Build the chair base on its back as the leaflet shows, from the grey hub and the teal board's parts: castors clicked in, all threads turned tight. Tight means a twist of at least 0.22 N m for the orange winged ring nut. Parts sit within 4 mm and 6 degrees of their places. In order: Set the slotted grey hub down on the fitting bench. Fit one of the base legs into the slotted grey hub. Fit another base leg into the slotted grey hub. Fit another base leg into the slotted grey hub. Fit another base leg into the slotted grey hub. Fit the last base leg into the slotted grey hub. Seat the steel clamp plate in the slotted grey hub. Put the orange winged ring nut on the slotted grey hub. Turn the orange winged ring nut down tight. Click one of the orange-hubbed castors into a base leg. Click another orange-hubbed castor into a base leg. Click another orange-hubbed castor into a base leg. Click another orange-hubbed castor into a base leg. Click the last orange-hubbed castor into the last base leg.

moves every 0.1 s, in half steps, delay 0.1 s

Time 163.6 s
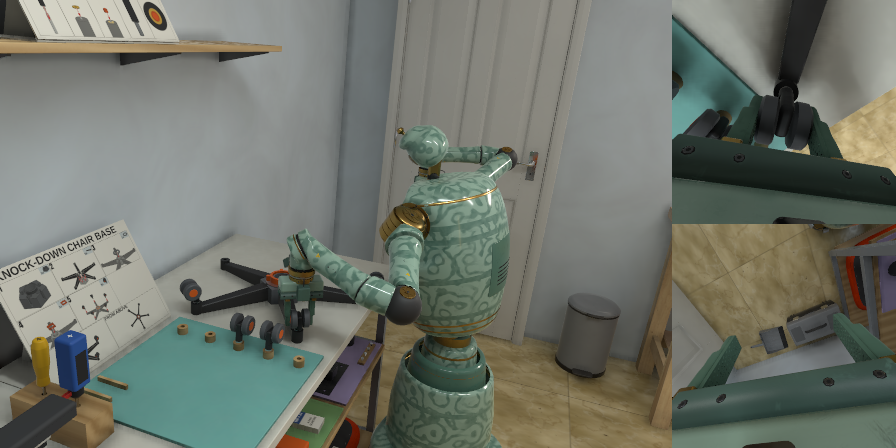C519 R598662789500600500447500415110e670604777 L488684576499600500597501525050e550650544

L500498500500500500516
hold
hold
hold
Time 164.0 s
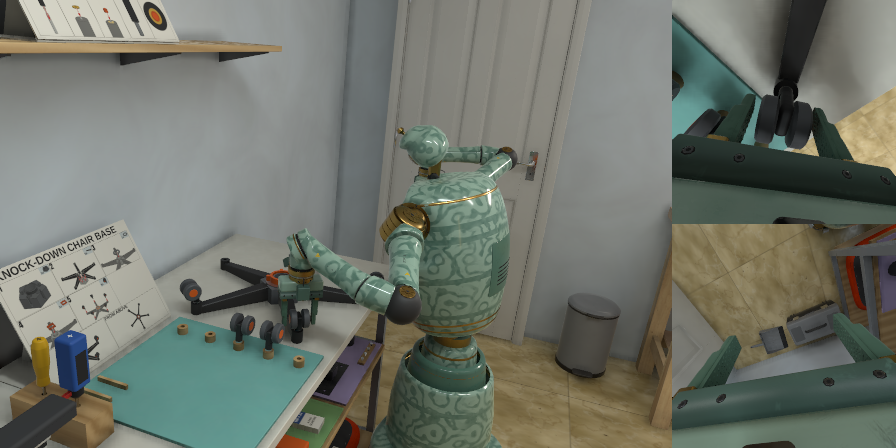C519 R598662789500600500447500415110e670604777 L488684576499600500597501524066e550650544

L500496500
L500478500
L500456498
L500436498500496500500
L499424496500488500500
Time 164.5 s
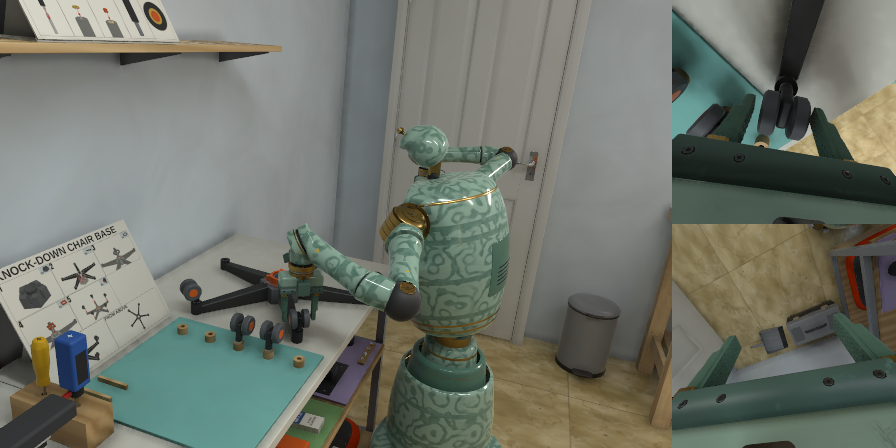C519 R598662789500600500447500415110e670604777 L488679576499600500597501525066e549646543

L494434491496468497500e483444493
L489454486494448497500e482450497
L485476481493436497500
L486492479493432495500
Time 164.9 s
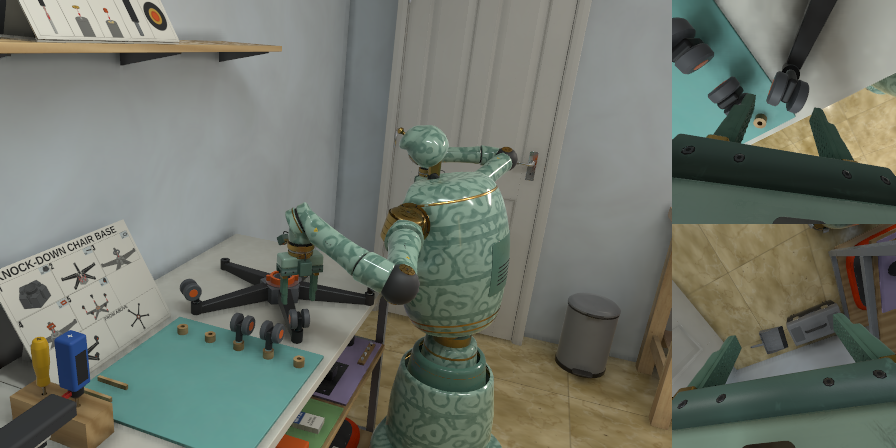C519 R598663789500600500447500415110e670604777 L486666574500600498589501546066e546634542

L488500479493430495500
L487504481495430495500
L487504481495430495500
L487504481495432493500
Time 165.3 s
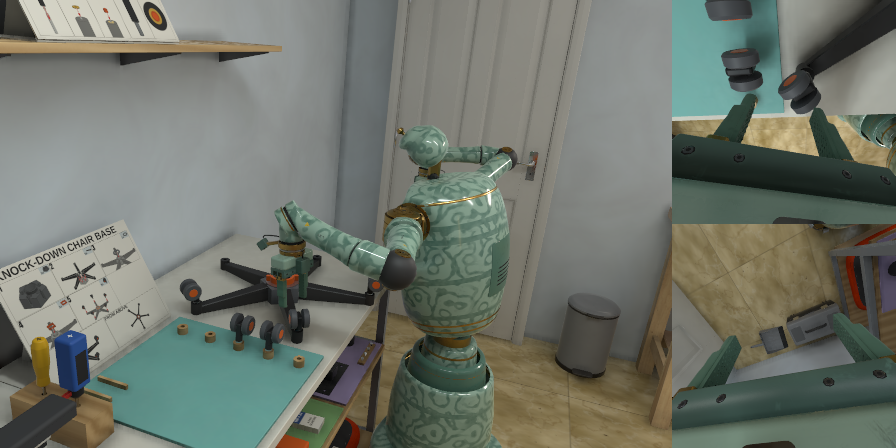C519 R598662789500600500447500415110e670604777 L483665570507600496555500584066e543626542

L489504482497432493500
L489502484497432493500
L487502483499432494500
L487504483499430494500e487488504
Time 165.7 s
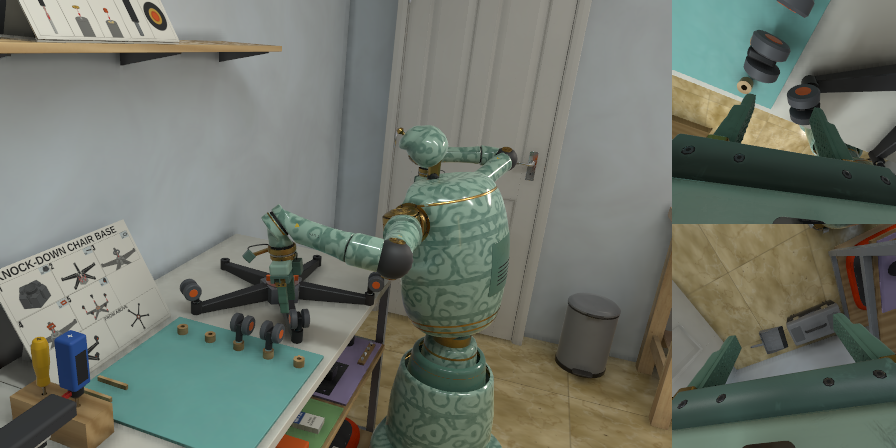C519 R598662789500600500447500415110e670604777 L481666566514599499506500600066e541619543

L487504483501430494500
L487504485501432494500
L485502485503432494500
L484502487505432495500
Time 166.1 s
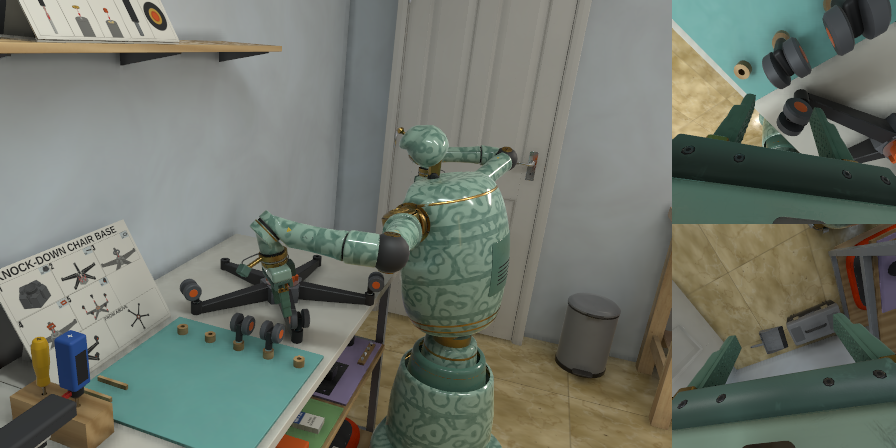C519 R598662789500600500447500415110e670604777 L478667563518598509456500590066e539616543

L485504485505432495500e498494502
L484506487505434495500e502500500
L486510489505442497500e502506498
L488514489502454498500e507508497
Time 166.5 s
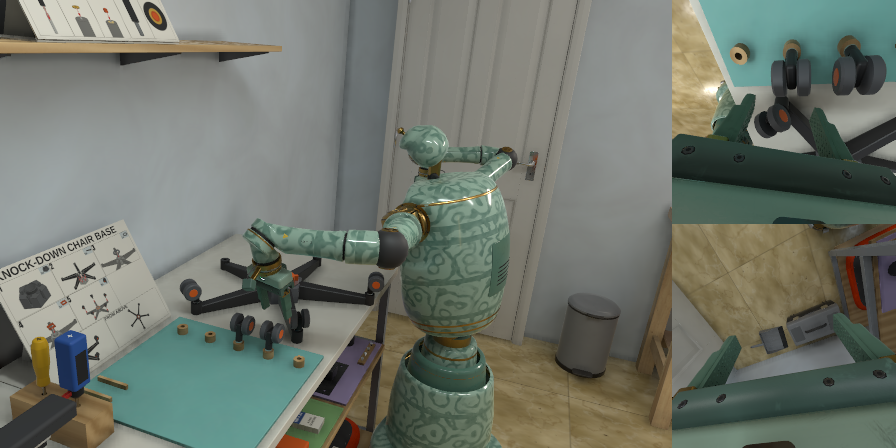C519 R598663789500600500447500415110e670604777 L474668560515597521418500557066e538614544

L493520493502470500500
L497524495502484500500
L498518498
hold
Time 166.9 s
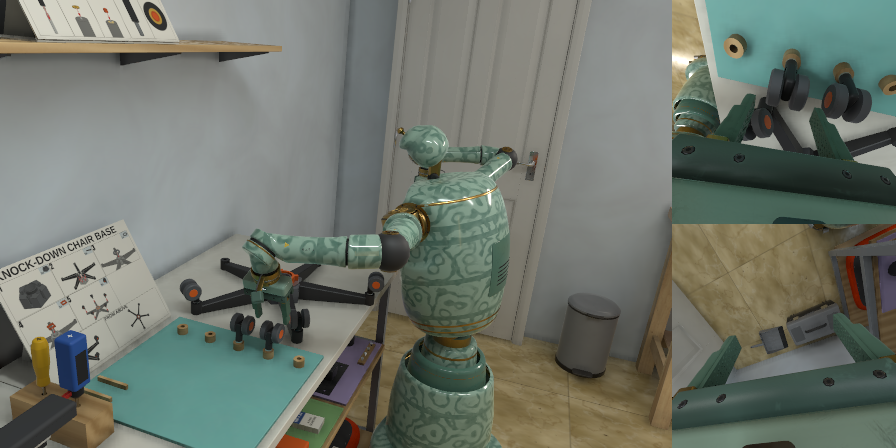C519 R598662789500600500447500415110e670604777 L472672559510596527406500534066e539616543

hold
L502498500
L502500500
L502514502
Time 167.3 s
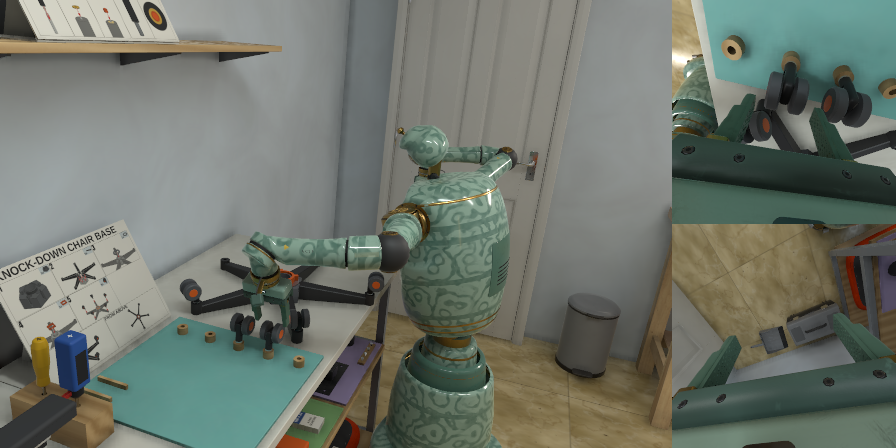C519 R598662789500600500447500415110e670604777 L472673558510596527406500534066e539616543

L501528504
L501540504
L502544502
L502538500
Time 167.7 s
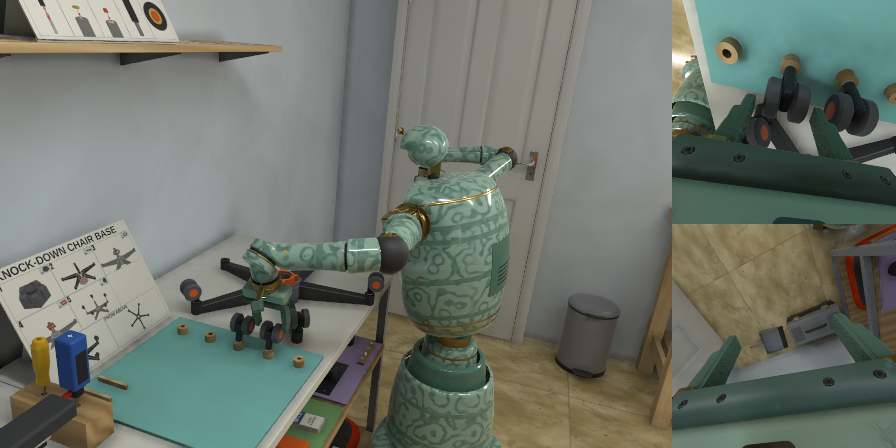C519 R598662789500600500447500415110e670604777 L472678559510596527406500534066e539617543

L500530498
L500516498
hold
hold
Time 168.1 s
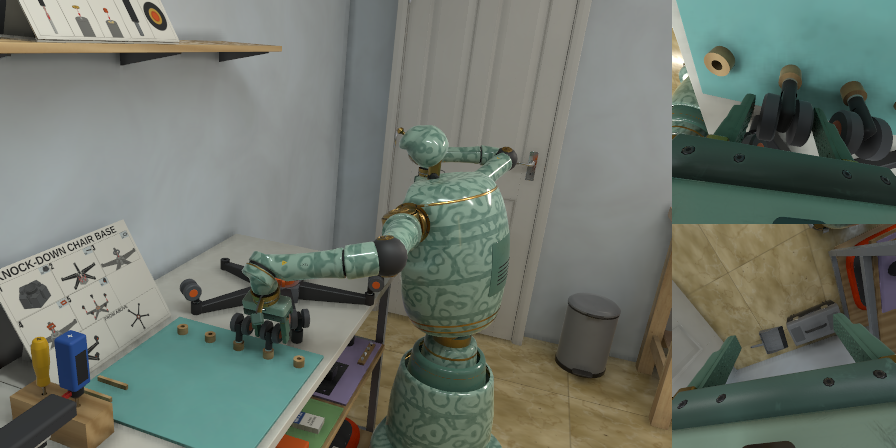C519 R598662789500600500447500415110e670604777 L472685559510596527406500534066e538619543

hold
L500500500
L500500500502502500460
L500500500502502500460
L500498500500500500460
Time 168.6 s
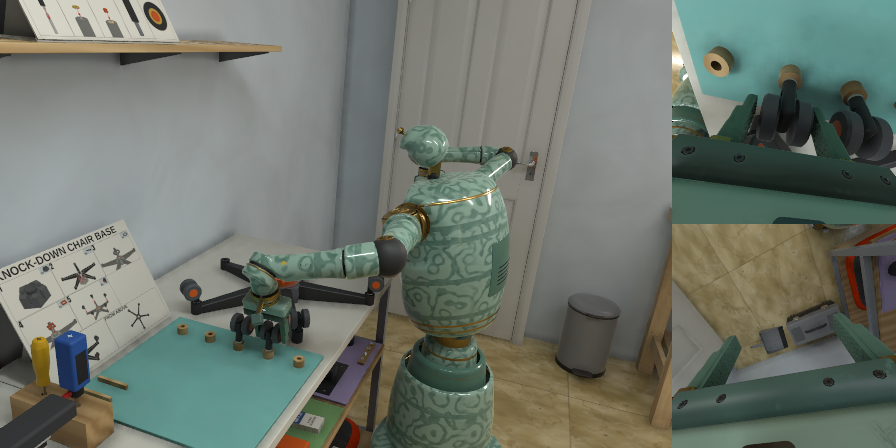C519 R598662789500600500447500415110e670604777 L472685559510596527406499535050e538619543

L502500500498498500490
L502488500500500500490
L502466500500500500490
L502440511500498500500
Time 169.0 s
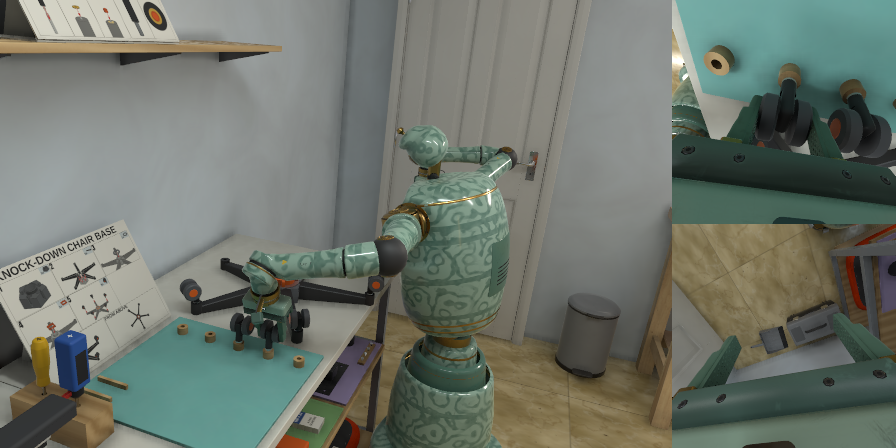C519 R598662789500600500447500415110e670604777 L472684559510596527406499535050e538619543

L501426527500494500500e510484500
L500424553500488500500e504484501
L494432582502480498500
L485448607502476498500
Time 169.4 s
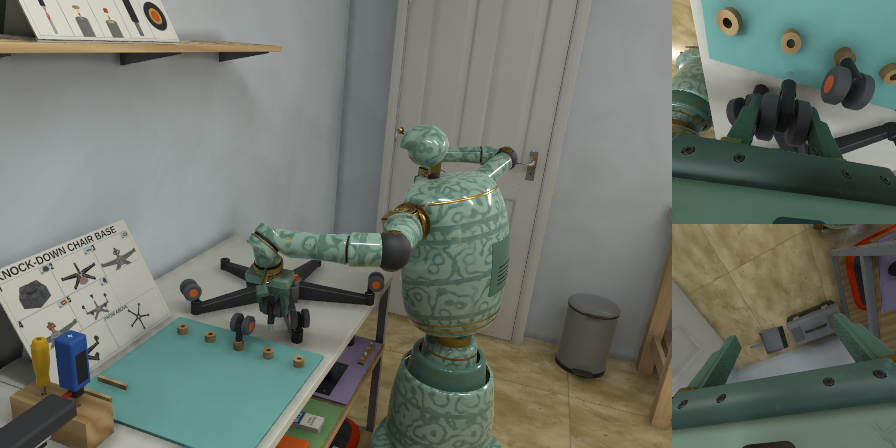C519 R598662789500600500447500415110e670604777 L472668567507596527404499528050e540615543

L471468619502472500500
L460484621502470500500
L452494619504468501500
L448498618504468501500
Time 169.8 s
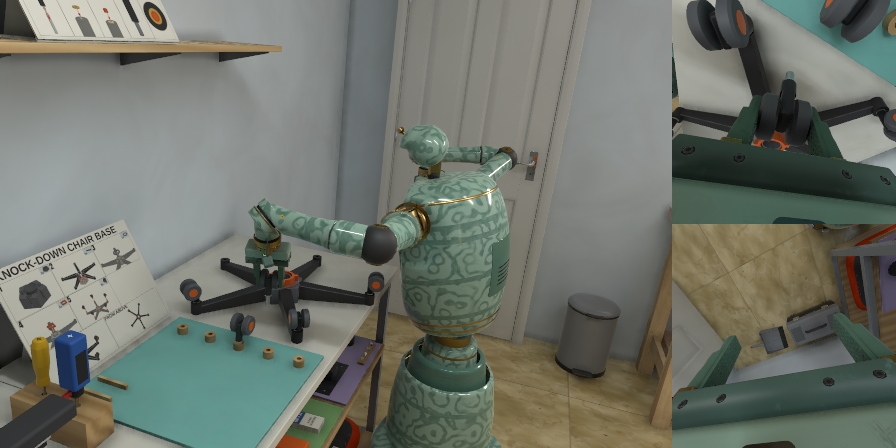C519 R598663789500600500447500415110e670604777 L466662592502596529400500508050e532613546

L448498620504468501500
L448500620502468502500
L448500620502468502500
L446500620504468503500
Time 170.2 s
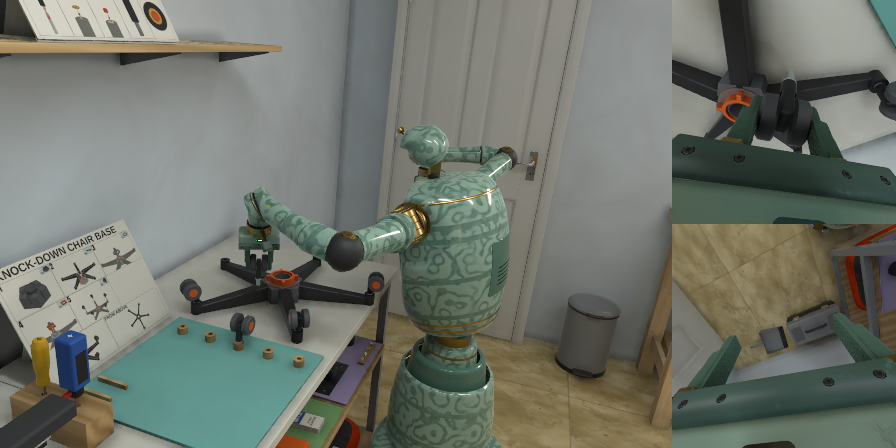C519 R598662789500600500447500415110e670604777 L455662617495595530401500484050e514622553

L446500620504468503500e413558583
L448498620502468502500
L448496620502468502500
L448500620502468502500
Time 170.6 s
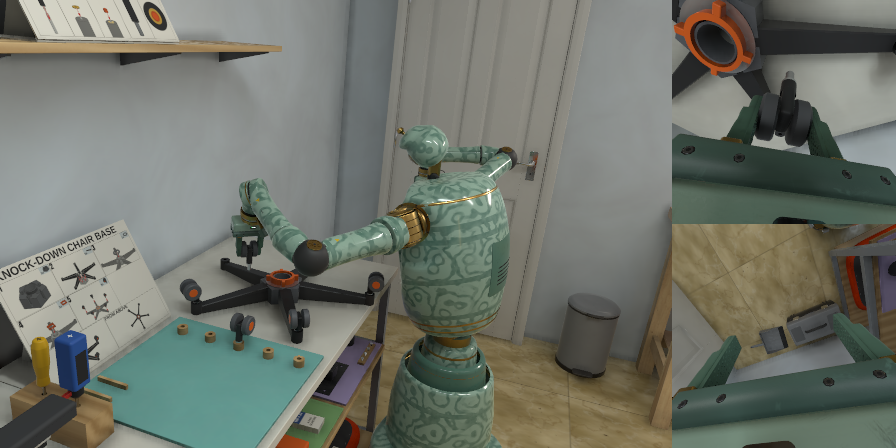C519 R598662789500600500447500415110e670604777 L443662642489595529408501462050e494634570

L446500618501468504500
L445500618501466504500
L445502616501468504500
L442510611501470504500
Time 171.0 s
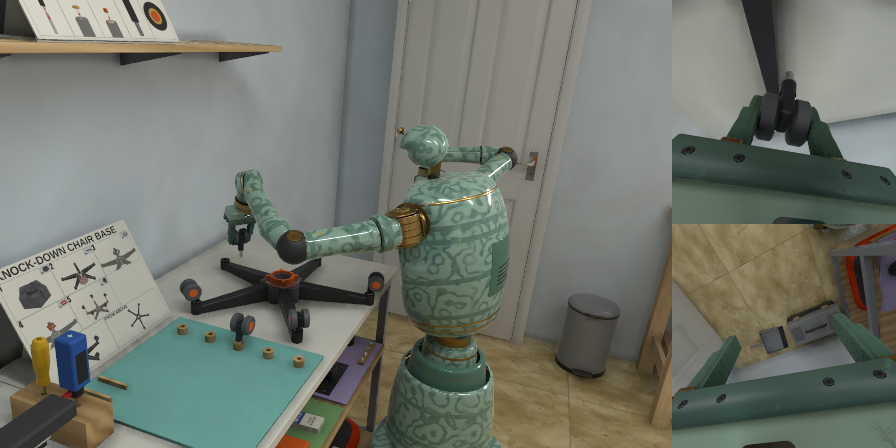C519 R598662789500600500447500415110e670604777 L432662667482595526420501441050e482638595

L435518602501470504500
L435526583501474504500
L441534560501480504500
L456540536501486504500
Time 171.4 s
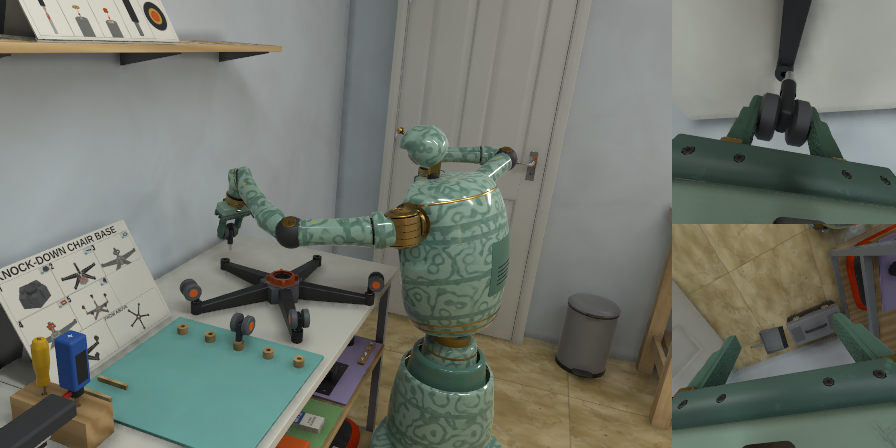C519 R598663789500600500447500415110e670604777 L418667687477595523433501426050e478637621

L476538518
L489528504
L496514499500500502500
hold
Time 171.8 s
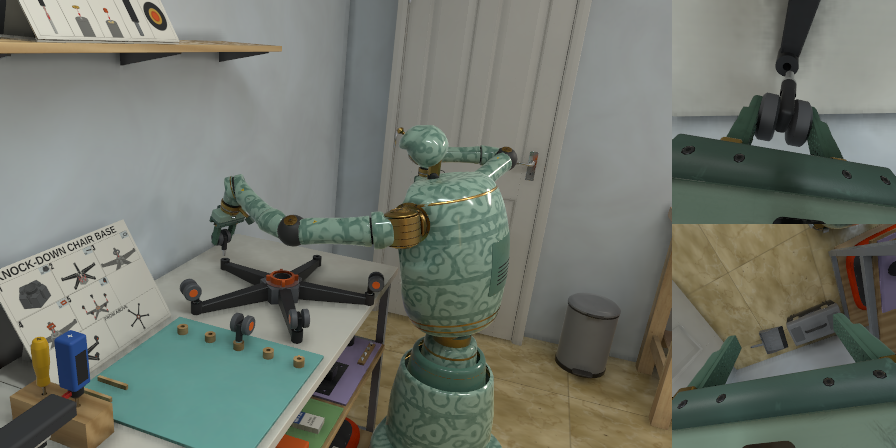C519 R598663789500600500447500415110e670604777 L414674691474594522436501423050e478638629

hold
hold
L504508503
L507518507
L505522507
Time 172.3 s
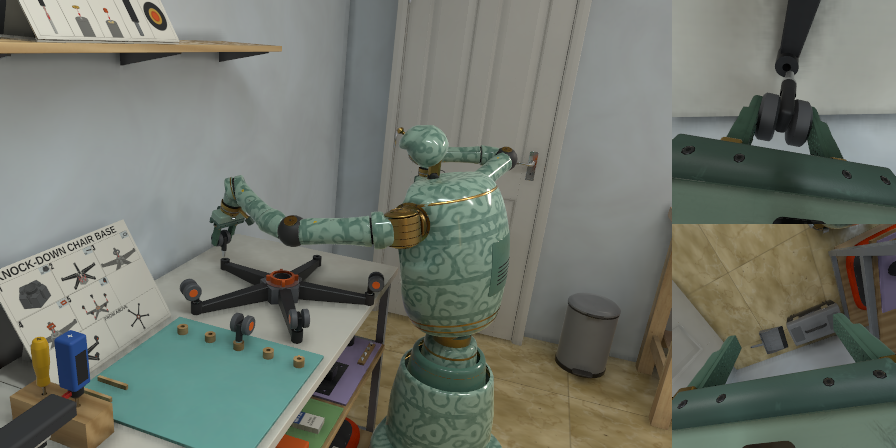C519 R598662789500600500447500415110e670604777 L414675691474594522437500423050e479639629

L502522502502500500500
L502514498
L500506498
hold
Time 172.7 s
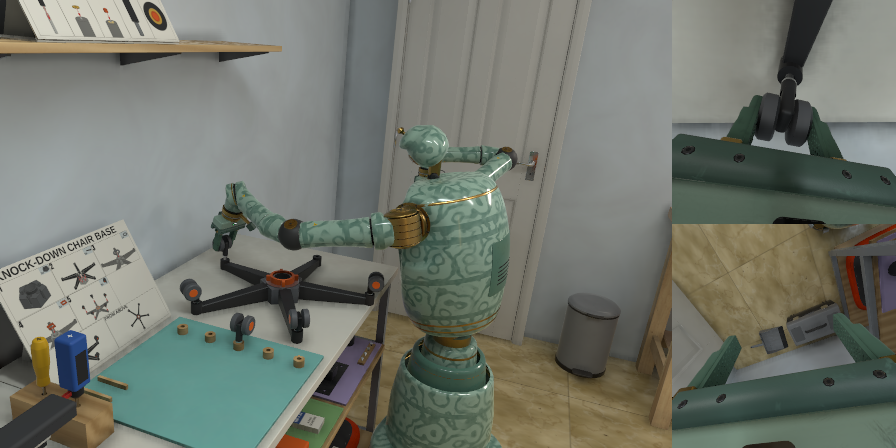C519 R598663789500600500447500415110e670604777 L414680692474594523437501423050e479642629

hold
hold
hold
L502506500
L502516500
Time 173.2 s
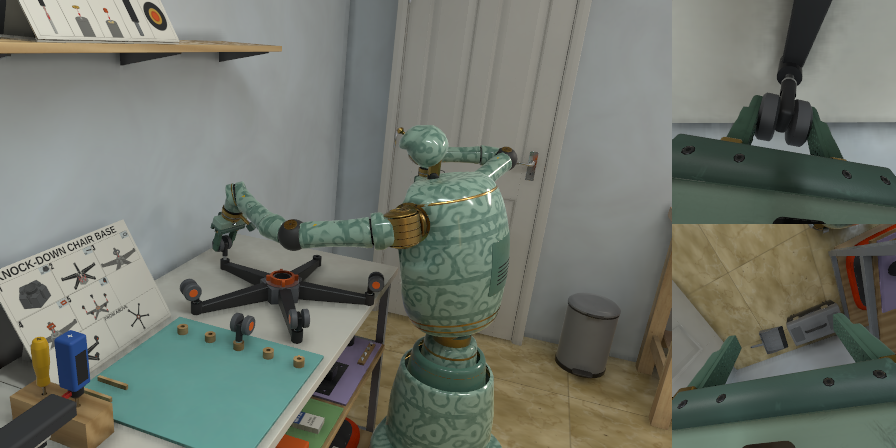C519 R598663789500600500447500415110e670604777 L414680692474594523437501423050e479642629

L500524500
L498526500
L498526500
L498532500
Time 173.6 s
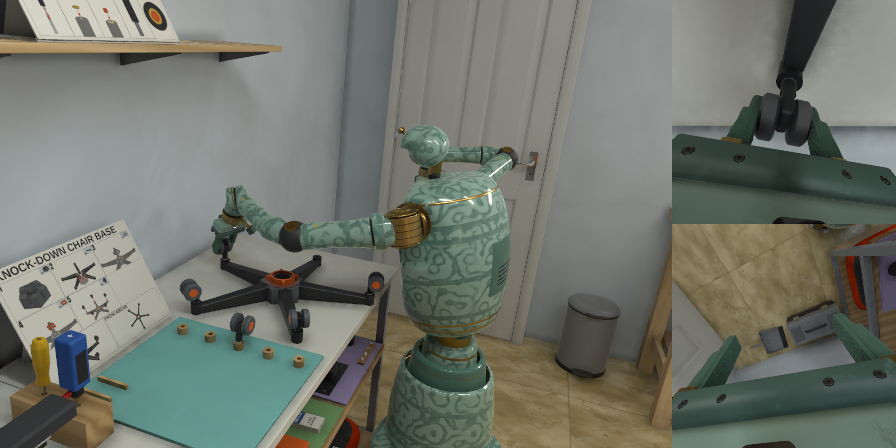C519 R598662789500600500448500415110e670604777 L414683692473593523436501423050e479643629

hold
L498528500
L500516500
L500504498
L500500498
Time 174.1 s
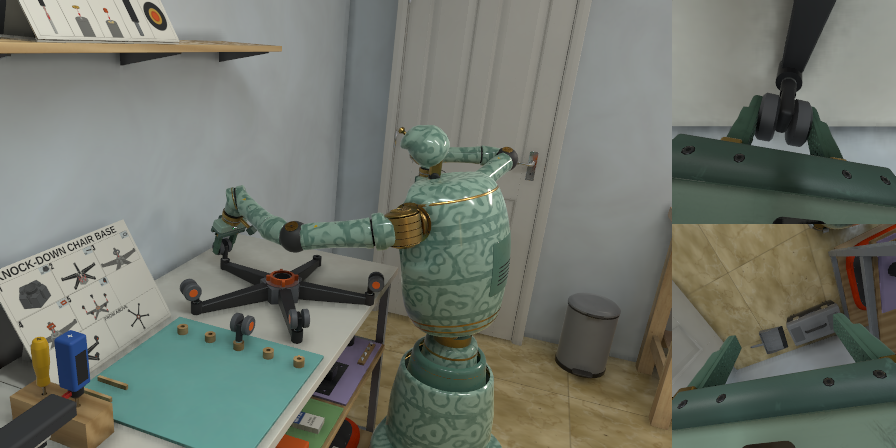C519 R598663789500600500447500415110e670604777 L414683692473594523436501423050e479643629

hold
hold
hold
L502500500498500500516
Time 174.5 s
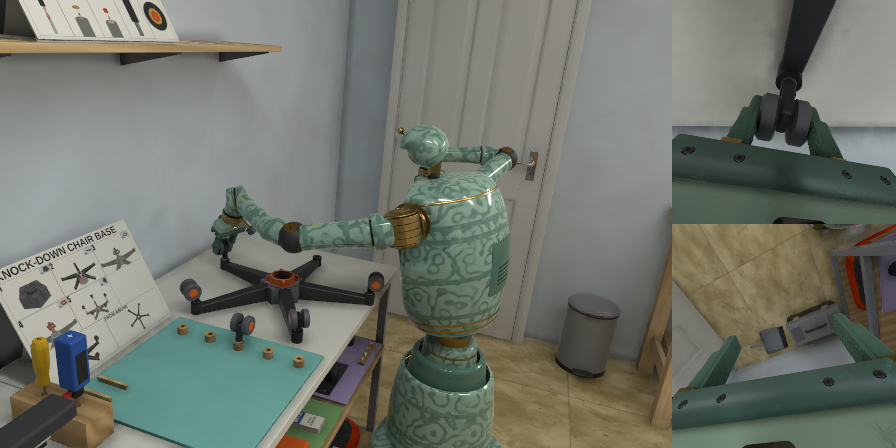C519 R598662789500600500447500415110e670604777 L414683692473594523436501423050e479643628

hold
hold
L500498498
L500496498
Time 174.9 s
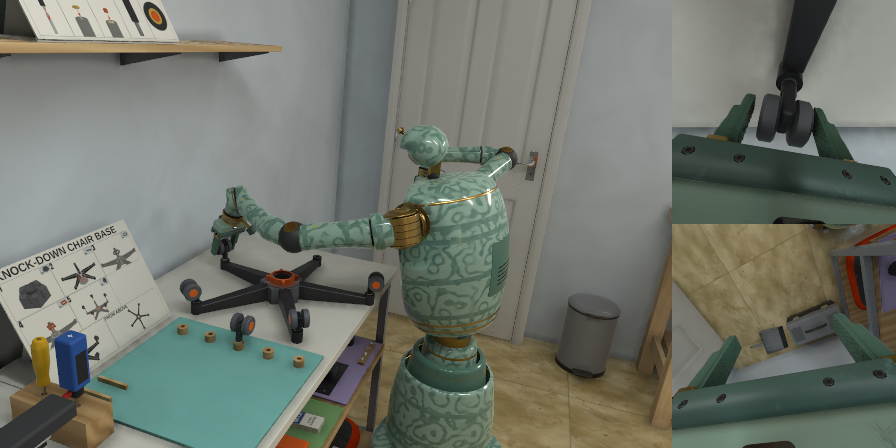C519 R598662789500600500447500415110e670604777 L414683692473594522436501423066e479643629

L500476498
L500452498
L503432493500502500500
L508424479498504498500
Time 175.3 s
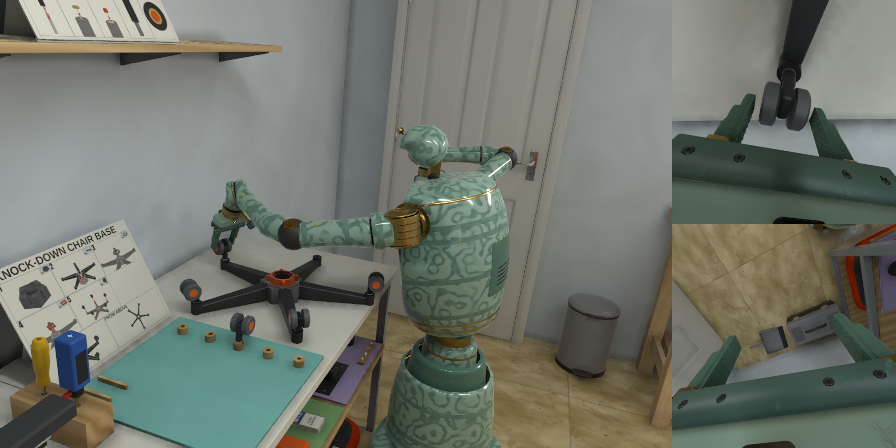C519 R598662789500600500447500415110e670604777 L414676692473594523436501423066e479641629

L516436448497514495500
L524456419495524493500
L531480392491530492500
L538496379489534492500
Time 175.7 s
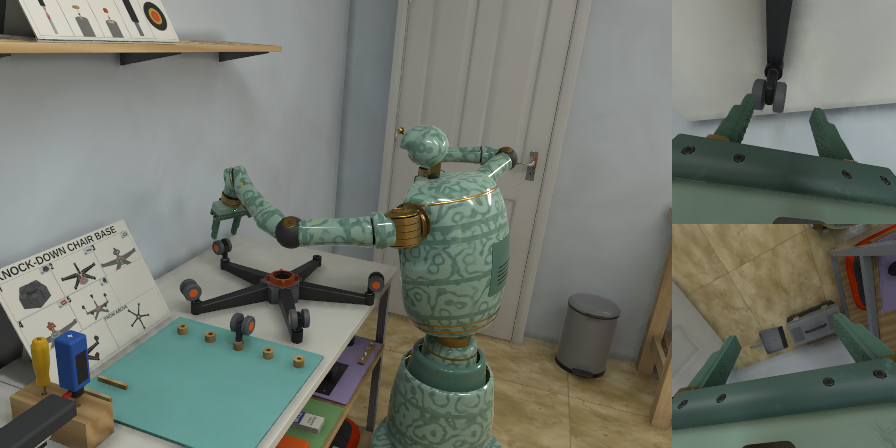C519 R598663789500600500447500415110e670604777 L418664679479595523427500431066e478636620

L541504375490536490500
L539506373490536490500
L539506371487536491500
L539506371487536491500
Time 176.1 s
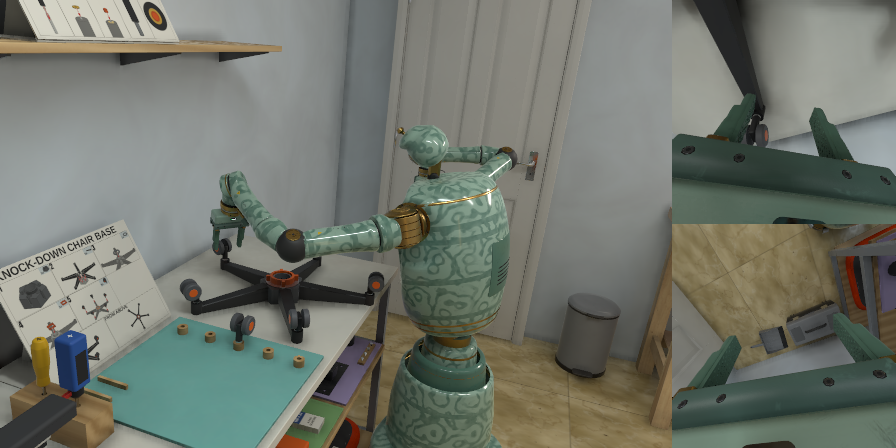C519 R598663789500600500447500415110e670604777 L426665653489597520412499452066e481638598

L539506371487536493500
L539506371487536493500
L539506371487536493500
L537506371489536496500
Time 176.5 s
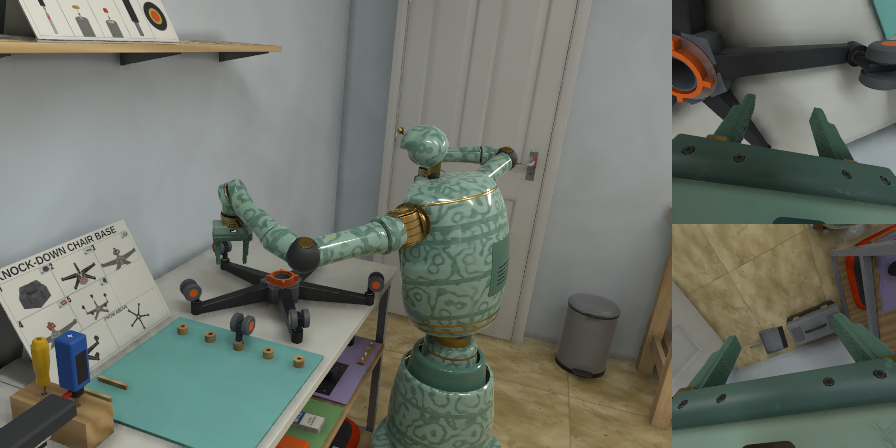C519 R598662789500600500447500415110e670604777 L435666626496599513403499477066e489636578

L537506371488536498500
L537506371486536497500
L537506371486536497500
L537504371488536500500
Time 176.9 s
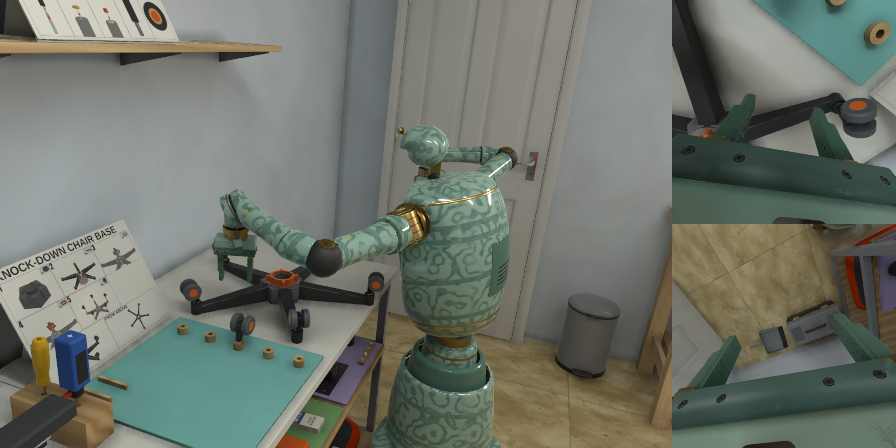C519 R598662789500600500447500415110e670604777 L442667599499600504400499503066e502631562

L534504378488532500500
L530506390489530502500
L525510411491526502500e550470473
L520512429494520501500
